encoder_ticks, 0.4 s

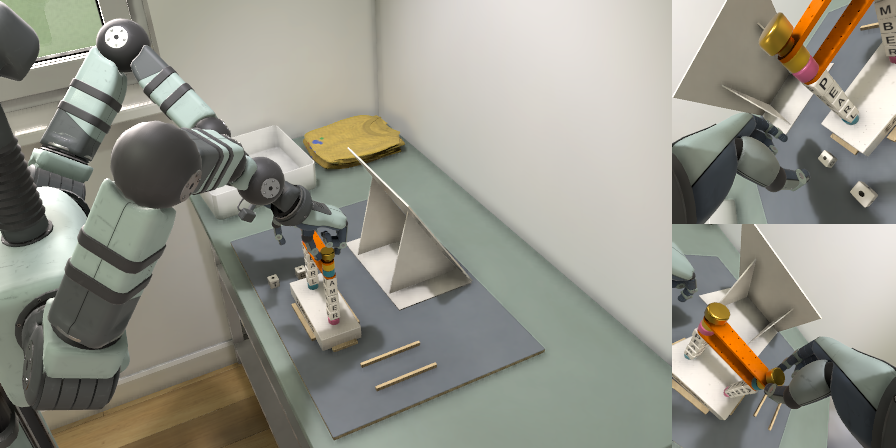R joints 152 9 49 117 47 -7 11, 475 -51 959, 0 0 -100, 100 0 0, 11, tips 13 23 104, 12 56 106, 6 36 58, -8 35 52. L joints 140 25 36 125 38 14 -10, 483 141 861, 0 1 -100, -99 14 0, 31, tips 13 -10 104, 13 -69 105, 6 -36 62, -8 -34 55. Torso joints 613. Base. Camera 186 -862 1629, 29 76 -58, 91 -40 -7
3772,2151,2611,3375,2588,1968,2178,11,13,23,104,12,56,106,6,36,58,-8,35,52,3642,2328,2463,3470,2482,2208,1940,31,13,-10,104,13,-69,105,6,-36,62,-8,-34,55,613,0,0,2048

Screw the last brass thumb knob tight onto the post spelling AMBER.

3737,1916,2613,3164,2831,1700,2582,0,13,27,103,13,50,104,6,36,58,-8,35,51,3642,2328,2463,3470,2482,2209,1940,31,13,-9,104,13,-69,105,6,-36,62,-8,-34,55,613,0,0,2048
